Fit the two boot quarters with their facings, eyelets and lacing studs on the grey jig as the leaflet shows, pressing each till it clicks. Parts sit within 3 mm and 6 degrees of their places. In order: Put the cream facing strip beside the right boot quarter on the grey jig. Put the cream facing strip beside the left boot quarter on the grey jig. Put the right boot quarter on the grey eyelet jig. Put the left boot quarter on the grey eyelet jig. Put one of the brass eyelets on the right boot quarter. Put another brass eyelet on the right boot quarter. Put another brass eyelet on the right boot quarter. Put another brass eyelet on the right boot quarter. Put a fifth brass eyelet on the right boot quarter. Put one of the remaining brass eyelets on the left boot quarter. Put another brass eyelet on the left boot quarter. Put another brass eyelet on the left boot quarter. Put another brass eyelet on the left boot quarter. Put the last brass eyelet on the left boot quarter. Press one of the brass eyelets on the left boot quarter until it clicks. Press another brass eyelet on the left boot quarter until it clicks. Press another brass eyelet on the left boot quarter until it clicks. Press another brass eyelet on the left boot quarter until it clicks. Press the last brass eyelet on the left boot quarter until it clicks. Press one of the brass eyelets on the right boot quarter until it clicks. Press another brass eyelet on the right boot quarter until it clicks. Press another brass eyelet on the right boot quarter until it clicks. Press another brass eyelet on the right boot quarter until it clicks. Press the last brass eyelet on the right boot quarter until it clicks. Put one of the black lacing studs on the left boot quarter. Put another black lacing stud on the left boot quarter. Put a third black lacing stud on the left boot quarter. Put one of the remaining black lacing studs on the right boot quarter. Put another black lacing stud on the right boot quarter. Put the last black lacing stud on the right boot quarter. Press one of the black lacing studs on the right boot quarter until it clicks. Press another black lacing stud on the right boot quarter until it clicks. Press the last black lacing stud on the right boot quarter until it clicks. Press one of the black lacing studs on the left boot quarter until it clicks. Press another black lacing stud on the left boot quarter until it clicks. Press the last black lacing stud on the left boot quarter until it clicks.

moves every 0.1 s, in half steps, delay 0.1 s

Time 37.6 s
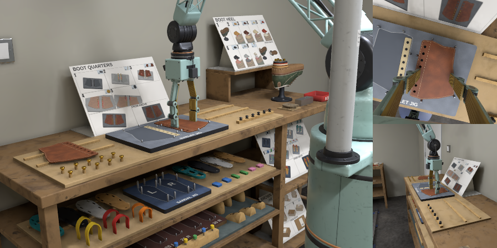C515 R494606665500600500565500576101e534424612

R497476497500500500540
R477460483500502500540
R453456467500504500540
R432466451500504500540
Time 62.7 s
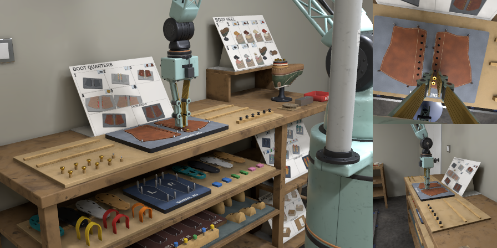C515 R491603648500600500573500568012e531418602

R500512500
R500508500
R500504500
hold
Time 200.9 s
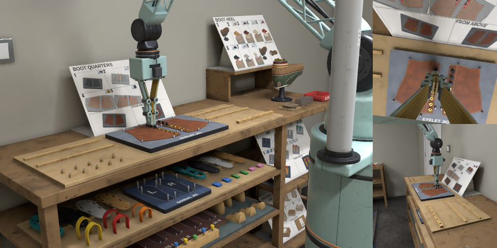C515 R462603657500600500573500569000e516430603

R498490504
R486488518
R475496528
R480512522
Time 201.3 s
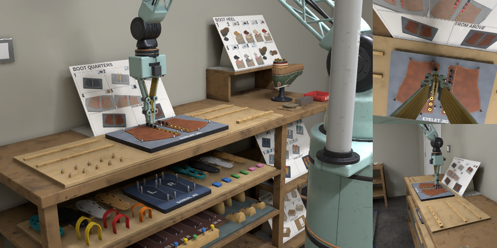C515 R461602658500600500573500569000e517429603

R492516508
R500520500
R500532500
R500532500
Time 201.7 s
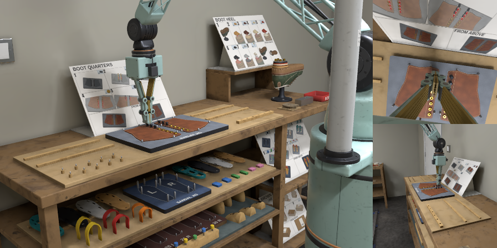C515 R458603661500600500573500569000e515432605

hold
R500532500
hold
R500528500
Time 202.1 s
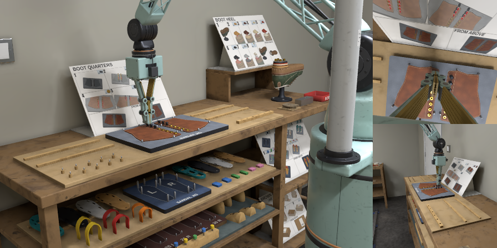C515 R458603661500600500573500569000e515433605

R500510500
R500492500
R500488500
hold
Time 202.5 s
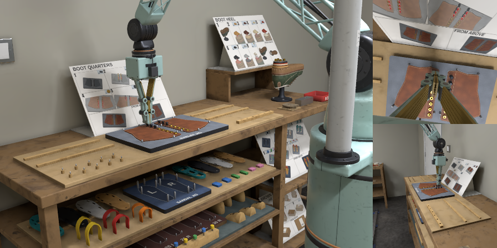C515 R458603661500600500573500569000e515432604

hold
hold
R503478497500500500540
R512458492500500500540
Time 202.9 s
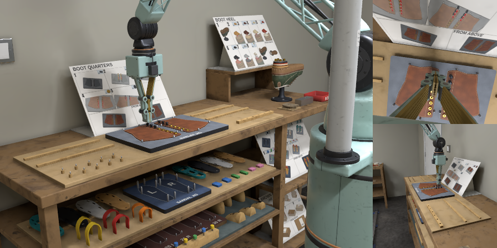C515 R458602661500600500573500569000e516431604

R538444477500500500540
R558448467500500500540
R559454465498500499540
R550464471498500499540
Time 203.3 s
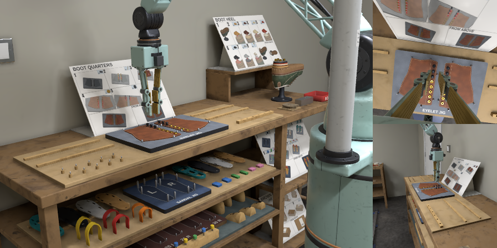C515 R465592657499600501573500569033e523421599

R543472477498502499540
R543470475497502497540
R543464475497500497540
R538460477497500497540
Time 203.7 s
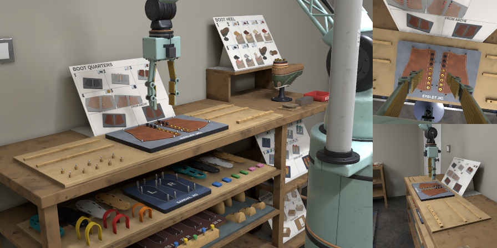C515 R476584651499600501573500568091e531412593

R524464484499500497540
R507476494499500497540
R497488501497500497540
R499494502498500499528
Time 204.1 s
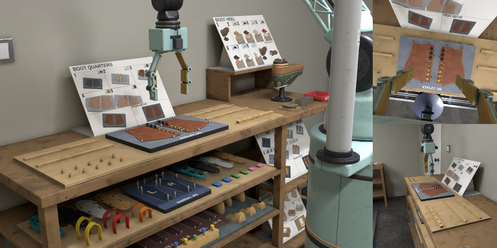C515 R481577648499600501573500568148e537406588

hold
R500500500
hold
hold
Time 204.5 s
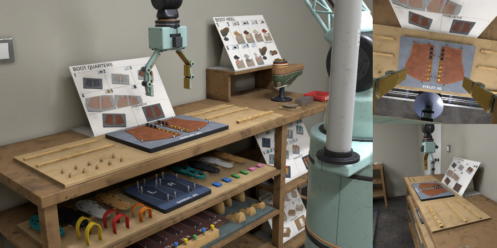C515 R481576648499600500573500568176e537406588

hold
hold
hold
hold
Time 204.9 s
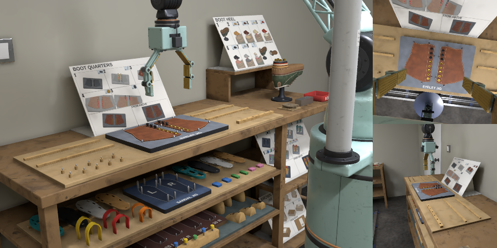C515 R481576648500600500573500568176e537406588

hold
hold
hold
hold
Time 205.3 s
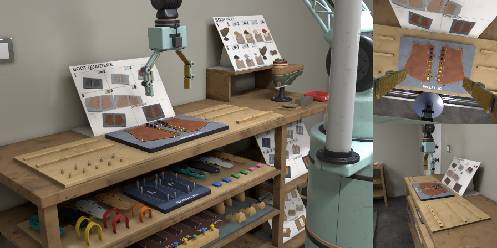C515 R481576648500600500573500568176e537406588

done
